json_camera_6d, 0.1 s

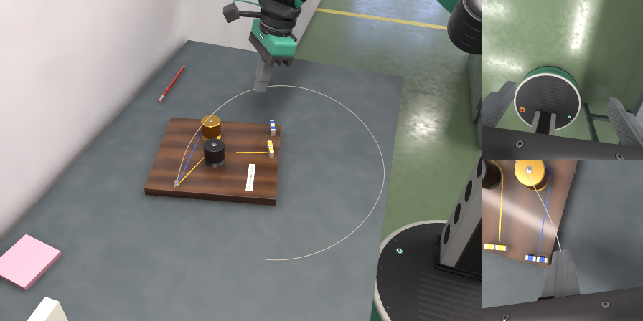R 40 -153 923, -20 77 60, -34 -63 70, 0. L 475 104 366, -1 75 67, -95 -22 23, 110. Camera 603, 1 -75 -67
{"right": {"position": [0.040, -0.153, 0.923], "rotation": [-0.919, 0.064, -0.388, -0.339, -0.630, 0.699], "gripper": 0.000}, "left": {"position": [0.475, 0.104, 0.366], "rotation": [-0.321, 0.630, -0.707, -0.947, -0.219, 0.235], "gripper": 0.110}}

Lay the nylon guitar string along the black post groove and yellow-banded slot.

{"right": {"position": [0.061, -0.129, 0.926], "rotation": [-0.967, 0.093, -0.235, -0.238, -0.647, 0.724], "gripper": 0.000}, "left": {"position": [0.475, 0.103, 0.366], "rotation": [-0.321, 0.629, -0.708, -0.947, -0.220, 0.234], "gripper": 0.110}}
